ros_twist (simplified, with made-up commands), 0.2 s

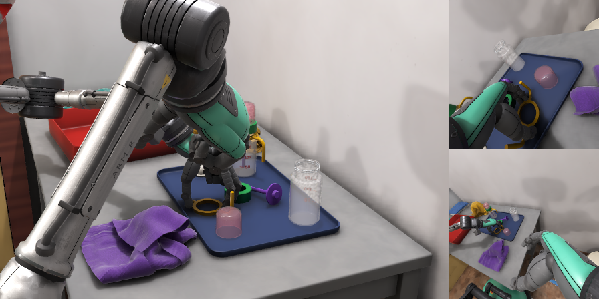R 392 -293 297, -29 65 -70, 95 11 -29, 71, tips 15 4 125, 24 90 125, 6 91 125, -10 40 66, -21 39 60. L 565 67 18, 0 0 -100, -91 43 0, 55, tips 15 -7 125, 24 -77 126, 6 -78 125, -10 -41 66, -21 -39 60. Base. Camera 217 -855 530, 35 86 -38, 93 -38 1

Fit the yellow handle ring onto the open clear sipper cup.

right_twist: {linear: {x: 0.000, y: 0.000, z: 0.000}, angular: {x: 0.00, y: 0.00, z: 0.00}}
right_gripper: {position: 0.073}
right_thumb: {thumb_x: 0.000, thumb_y: 0.000, thumb_z: 0.000}
right_index: {index_x: 0.000, index_y: 0.000, index_z: 0.000}
right_middle: {middle_x: 0.000, middle_y: 0.000, middle_z: 0.000}
right_ring: {ring_x: 0.000, ring_y: 0.000, ring_z: 0.000}
right_little: {little_x: 0.000, little_y: 0.000, little_z: 0.000}
left_twist: {linear: {x: 0.000, y: 0.000, z: 0.000}, angular: {x: 0.00, y: 0.00, z: 0.00}}
left_gripper: {position: 0.039}
left_thumb: {thumb_x: 0.000, thumb_y: -0.039, thumb_z: -0.003}
left_index: {index_x: -0.002, index_y: -0.002, index_z: -0.002}
left_middle: {middle_x: 0.001, middle_y: 0.019, middle_z: -0.002}
left_ring: {ring_x: 0.000, ring_y: 0.000, ring_z: -0.010}
left_little: {little_x: 0.002, little_y: 0.001, little_z: -0.005}
cmd_vel: {linear: {x: 0.000, y: 0.000}, angular: {z: 0.00}}
